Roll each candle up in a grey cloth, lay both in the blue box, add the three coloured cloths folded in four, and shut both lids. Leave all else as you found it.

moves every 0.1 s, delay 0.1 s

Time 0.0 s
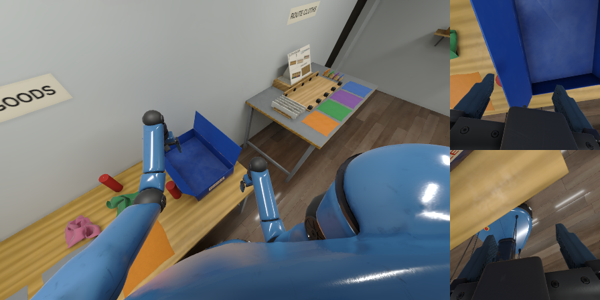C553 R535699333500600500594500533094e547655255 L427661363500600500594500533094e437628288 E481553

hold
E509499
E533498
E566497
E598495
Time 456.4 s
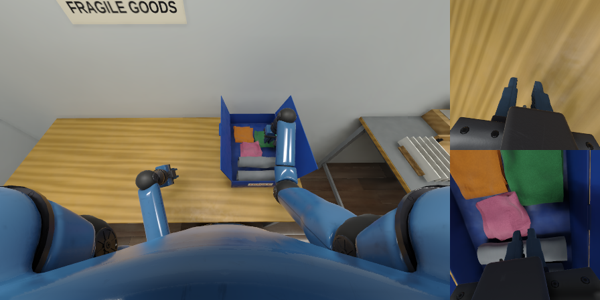C558 R559675373488598515599512501010e558642288 L434685328514586549528544415026e452652225 E500558

R507481497509501499500 L504493508498491486500
R506482496508501499500 L504493507498491485500
R506482496508501499500 L504493508498491485500
R506482497508501499500 L504493508498491485500
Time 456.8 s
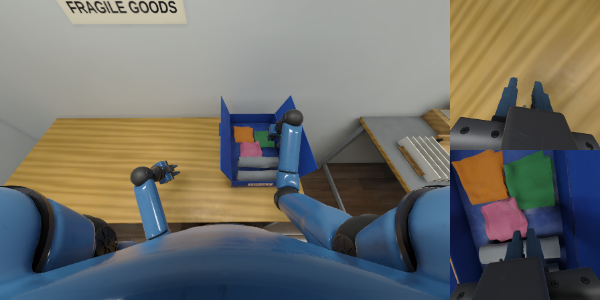C558 R562667371490595528599510501010e559645282 L436682331526583550549533419026e451653230 E500558

R507481497508501500500 L504493508498490486500
R508482497508501501516 L505494507497490486500
R509483496507501502500 L506495506497490486500
R510483496506501503500 L506495506496490486500
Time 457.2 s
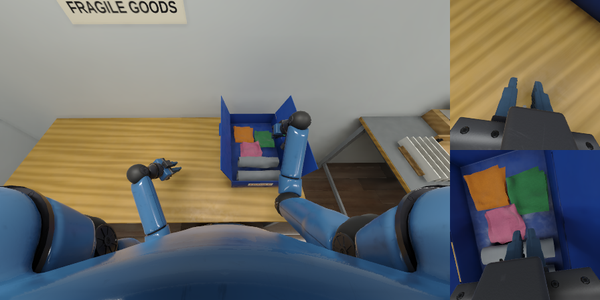C558 R565659370491591540599510501010e560646278 L438679334536578551566517427026e450653234 E500558

R512484496505501505500 L507494506495491487500
R513485497505501506500 L507494505495491487500
R514485497505501506500 L507495505494490487500
R514484497505501506500 L507495505494490487500
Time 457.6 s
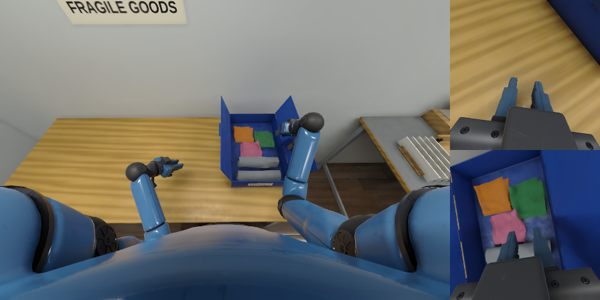C558 R570652368485586548599517500026e562647276 L441677337544573552578498437026e449653237 E500558

R513484497505501506500 L507495505495490486500
R513484497505502506500 L507495506495490486500
R514484497505502506500 L507494506495490487500
R514484497505501506500 L507494505494490487500
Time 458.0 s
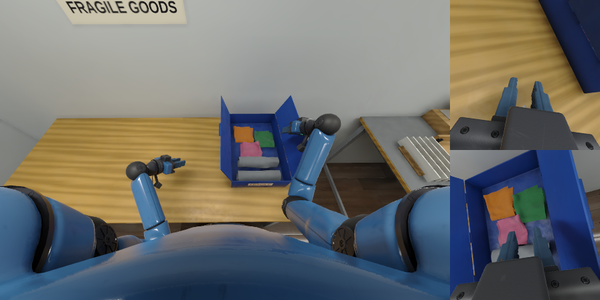C558 R576645367479581555597526500026e566647276 L444675340551568554584476451026e448653238 E500558

R514485496505501505500 L507495505494490487500
R514485496505501506500 L507495506495491487500
R513487497505501506500 L506495506495491486500
R512490498504501507500 L506494505495490486500
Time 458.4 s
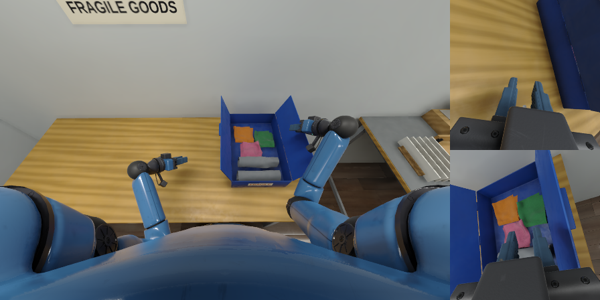C558 R582639365473574561594534500026e570646275 L447673342555562556583455467026e448653239 E500558

R511495498502501508500 L506494506495490487500
R512499498501501508500 L507495506494490487500
R512501499501501508500 L506495506494490487500
R511501499501501508500 L506495505495490487500
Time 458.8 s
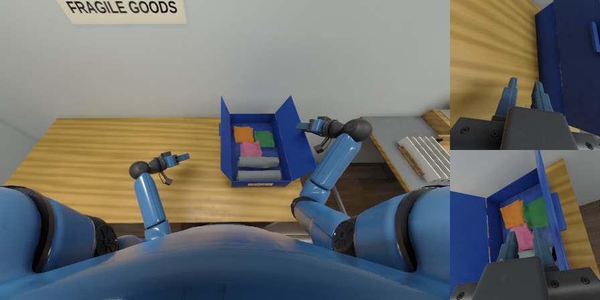C558 R588636364465568564589545501026e574646274 L450670345559555560576437484026e448653238 E500558

R511501499501501508500 L508494505496491486500
R511501498501501508500 L510494506496493485500
R511501498501501509500 L512494506497495484500
R511501499501501509500 L514494506499496484500
